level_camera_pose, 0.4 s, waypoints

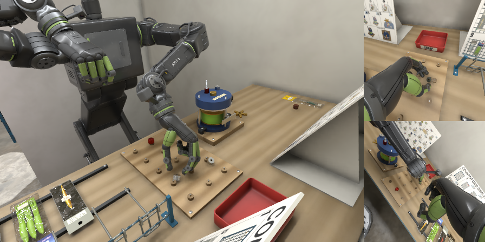R -226 175 514, 0 100 0, 92 0 -40, 13, tips 18 27 106, 18 67 108, 6 43 74, -10 40 66, -22 39 60. L -35 369 411, -21 87 -45, -97 -14 19, 24, tips 15 -27 124, 24 -67 125, 7 -67 125, -10 -41 66, -22 -39 60. Base. Camera 408, -3 49 87, 100 7 0
R444544378500600500592500460013t500500500i500500500m500500500r500500500l500500500 L491592353479587455403486519024t500500500i500500500m500500500r500500500l500500500 B500500500

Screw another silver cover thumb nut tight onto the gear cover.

R444544379500600500592500460014t500499500i500501500l500500499 L491596351480587455403487518024t500499500
